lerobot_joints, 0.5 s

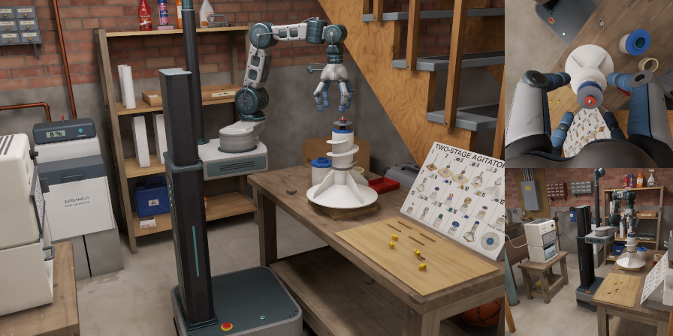R joints -48 96 8 90 1 82 -49, 412 -141 409, -1 0 -100, 100 1 -1, 91, tips 0 -55 158, 55 0 157, 0 55 158, -56 0 157. Torso joints 596. Base. Camera -402 -1599 712, 29 90 -31, 95 -32 -5
{"j1.pos": -48.2, "j2.pos": 95.6, "j3.pos": 7.6, "j4.pos": 90.3, "j5.pos": 0.8, "j6.pos": 82.4, "j7.pos": -49.0, "grip.pos": 57, "thumb_x.pos": 0.0, "thumb_y.pos": -55.1, "thumb_z.pos": 157.7, "index_x.pos": 55.1, "index_y.pos": 0.0, "index_z.pos": 157.2, "middle_x.pos": 0.0, "middle_y.pos": 55.3, "middle_z.pos": 157.6, "ring_x.pos": -55.6, "ring_y.pos": 0.0, "ring_z.pos": 157.4, "t1.pos": 595.6, "forward.pos": 0.0, "left.pos": 0.0, "turn_left.pos": 0.0}

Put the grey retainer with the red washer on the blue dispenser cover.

{"j1.pos": -44.6, "j2.pos": 91.4, "j3.pos": 12.9, "j4.pos": 86.3, "j5.pos": 1.0, "j6.pos": 80.6, "j7.pos": -46.3, "grip.pos": 57, "thumb_x.pos": 0.0, "thumb_y.pos": -55.3, "thumb_z.pos": 157.7, "index_x.pos": 55.4, "index_y.pos": 0.0, "index_z.pos": 157.2, "middle_x.pos": 0.0, "middle_y.pos": 55.6, "middle_z.pos": 157.7, "ring_x.pos": -55.9, "ring_y.pos": 0.0, "ring_z.pos": 157.4, "t1.pos": 595.7, "forward.pos": 0.1, "left.pos": 0.0, "turn_left.pos": 0.0}
